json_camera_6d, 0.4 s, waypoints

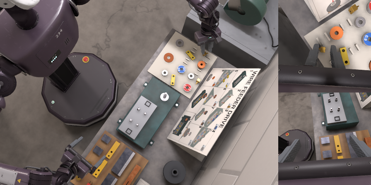R -192 229 1179, 45 -39 80, 78 61 -15, 110. L 322 -203 1405, 13 57 81, -95 30 -6, 25. Base. Camera 1401, 0 -23 -97
{"right": {"position": [-0.192, 0.229, 1.179], "rotation": [0.428, -0.693, -0.580, 0.782, 0.606, -0.147], "gripper": 0.110}, "left": {"position": [0.322, -0.203, 1.405], "rotation": [0.278, 0.762, -0.585, -0.952, 0.300, -0.062], "gripper": 0.025}, "base": [0.000, 0.000, 0.000]}

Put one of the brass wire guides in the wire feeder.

{"right": {"position": [-0.192, 0.229, 1.179], "rotation": [0.428, -0.693, -0.580, 0.782, 0.606, -0.147], "gripper": 0.110}, "left": {"position": [0.325, -0.195, 1.446], "rotation": [0.251, 0.766, -0.592, -0.961, 0.269, -0.059], "gripper": 0.025}, "base": [0.000, 0.000, 0.000]}
